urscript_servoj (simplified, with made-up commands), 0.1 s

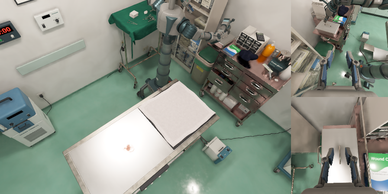R joints 60 14 -51 53 -146 61 25, 746 -148 212, 57 5 -82, 11 -99 1, 34. L joints 34 64 -28 124 -85 58 -23, 445 182 385, 34 -73 -59, -91 -41 -1, 40. Torso joints 513. Base. Camera -964 -1093 1453, 30 46 -84, 85 -53 2
right: servoj([1.0529, 0.2358, -0.8964, 0.9226, -2.5456, 1.0699, 0.4286])
right: rq_move(165)
left: servoj([0.5960, 1.1205, -0.4954, 2.1709, -1.4856, 1.0097, -0.3949])
left: rq_move(149)
set_torso([0.513])
set_base([0.000, 0.000, 0.0000])

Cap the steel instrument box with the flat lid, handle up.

right: servoj([1.0235, 0.3257, -0.8942, 1.1919, -2.5528, 1.2273, 0.5274])
right: rq_move(95)
left: servoj([0.5959, 1.1212, -0.4954, 2.1725, -1.4867, 1.0094, -0.3932])
set_base([0.000, 0.000, 0.0001])
